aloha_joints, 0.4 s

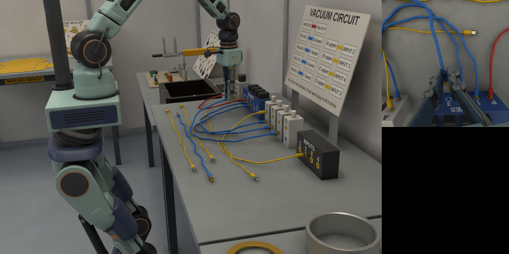R joints -16 39 5 96 -4 45 12, 520 180 100, -1 0 -100, -20 98 0, 10. Torso joints 392. Base. Camera 92 -1393 564, 16 93 -34, 98 -19 -5
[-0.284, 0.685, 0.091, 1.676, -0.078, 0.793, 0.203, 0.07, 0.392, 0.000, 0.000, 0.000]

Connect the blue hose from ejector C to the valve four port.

[-0.238, 0.841, 0.034, 1.538, -0.039, 0.762, 0.287, 0.00, 0.392, 0.000, 0.000, 0.000]
